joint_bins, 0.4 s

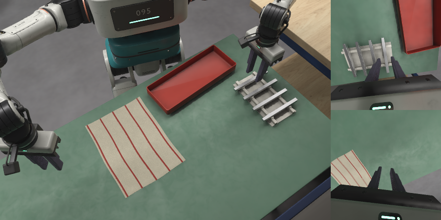R joints 112 46 -99 68 -78 102 -140, 542 -358 996, 0 0 -100, -31 -95 0, 32. L joints 99 78 -85 124 100 -101 -25, 346 339 918, -1 0 -100, -95 -30 1, 38. Torso joints 277. Camera 922 -88 1763, -52 9 -85, 24 97 -5

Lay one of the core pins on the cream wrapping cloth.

128 128 128 128 128 128 128 64 117 131 122 131 117 140 126 75 128
